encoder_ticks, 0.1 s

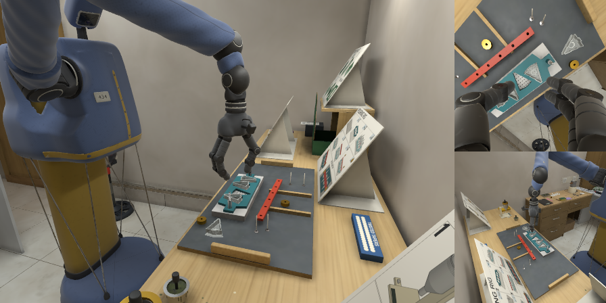R joints 121 32 -126 103 -66 20 -70, 780 -208 134, 0 -1 -100, -68 -73 0, 59, tips 0 -41 177, 15 40 178, -15 40 178. Torso joints 598. Base. Camera 994 -902 428, -31 90 -31, 95 32 -2
3425,2416,610,3223,1292,2281,1248,59,0,-41,177,15,40,178,-15,40,178,598,0,0,2048

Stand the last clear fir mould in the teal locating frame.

3433,2461,597,3228,1282,2273,1005,60,0,-41,177,15,40,178,-15,40,178,598,0,0,2048
